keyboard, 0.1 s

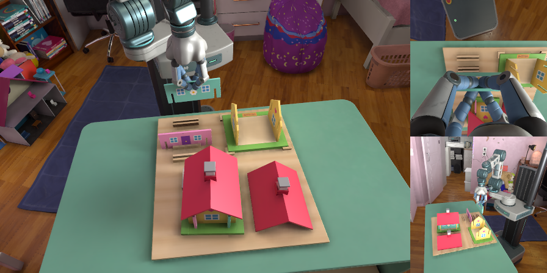R -63 481 608, 3 100 0, 76 -2 -65, 6, tips 0 -12 155, 13 0 155, 0 13 155, -13 0 155. Camera 683, -4 77 64, 100 5 0

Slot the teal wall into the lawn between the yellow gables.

> d21 r3 s8 x6
